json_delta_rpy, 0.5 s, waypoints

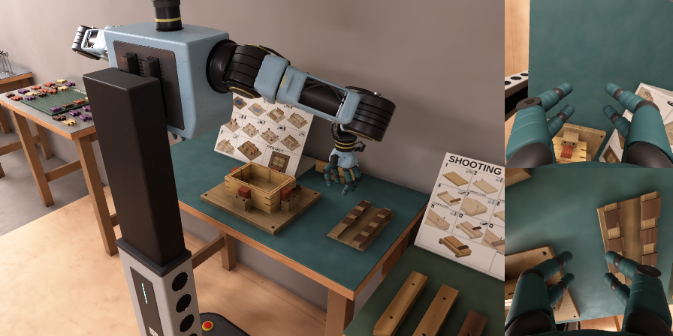R 423 -294 97, -1 0 -100, -22 -98 0, 44, tips 19 -30 131, 19 30 131, -19 31 131, -19 -30 131. L 317 340 151, 0 0 -100, 96 27 0, 44, tips 19 30 131, 19 -30 131, -19 -30 131, -19 30 131. Base. Camera -572 -808 781, 65 58 -49, 65 -76 -4

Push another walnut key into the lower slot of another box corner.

{"right": {"position": {"x": 7.9, "y": -61.1, "z": -48.6}, "rotation": {"roll": -0.1, "pitch": -0.1, "yaw": 13.4}, "thumb": {"thumb_x": 0.0, "thumb_y": 0.2, "thumb_z": 0.0}, "index": {"index_x": 0.0, "index_y": -0.3, "index_z": 0.0}, "middle": {"middle_x": 0.0, "middle_y": 0.1, "middle_z": -0.2}, "ring": {"ring_x": 0.0, "ring_y": -0.5, "ring_z": 0.1}}, "left": {"position": {"x": 0.0, "y": -0.1, "z": 0.0}, "thumb": {"thumb_x": 0.0, "thumb_y": -0.2, "thumb_z": 0.0}, "index": {"index_x": 0.0, "index_y": -0.3, "index_z": -0.1}, "middle": {"middle_x": 0.0, "middle_y": 0.4, "middle_z": 0.2}, "ring": {"ring_x": 0.0, "ring_y": 0.1, "ring_z": -0.1}}, "base": {"forward": -0.1, "left": 0.0, "turn_left": 0.0}}
